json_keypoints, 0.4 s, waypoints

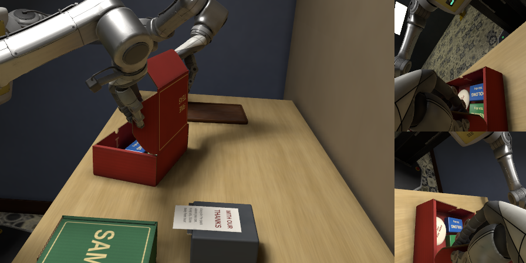R 678 -165 167, 31 31 -90, -74 67 -2, 0, tips 18 46 131, 23 59 133, 6 62 134, -11 66 130. L 681 145 168, 30 -32 -90, 76 65 2, 0, tips 18 -47 131, 24 -59 133, 7 -64 134, -12 -67 130. Base. Camera 1029 -963 473, -25 90 -35, 96 29 6
{"right": {"points": [641.6, -202.2, 275.1, 685.8, -171.5, 167.4, 670.9, -158.1, 166.9], "thumb": [18.1, 46.3, 130.8], "index": [23.1, 58.7, 133.3], "middle": [5.7, 62.5, 133.8], "ring": [-11.1, 65.6, 130.3]}, "left": {"points": [644.4, 183.4, 275.7, 688.4, 151.5, 168.2, 673.2, 138.5, 167.7], "thumb": [18.3, -47.0, 130.6], "index": [24.4, -59.4, 132.6], "middle": [6.5, -63.7, 133.8], "ring": [-11.7, -67.4, 130.4]}, "base": [0.0, 0.0, 0.000]}

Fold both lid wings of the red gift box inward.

{"right": {"points": [617.3, -175.0, 273.7, 669.3, -157.5, 166.5, 659.2, -140.3, 166.2], "thumb": [21.1, 77.1, 113.8], "index": [21.1, 38.7, 124.3], "middle": [5.7, 53.2, 129.6], "ring": [-11.1, 61.0, 129.9]}, "left": {"points": [619.2, 156.1, 275.6, 670.5, 137.3, 168.3, 659.8, 120.4, 168.0], "thumb": [21.3, -77.4, 113.7], "index": [21.6, -39.3, 123.5], "middle": [5.6, -53.4, 130.0], "ring": [-11.7, -63.3, 129.3]}, "base": [0.1, -0.1, 0.000]}
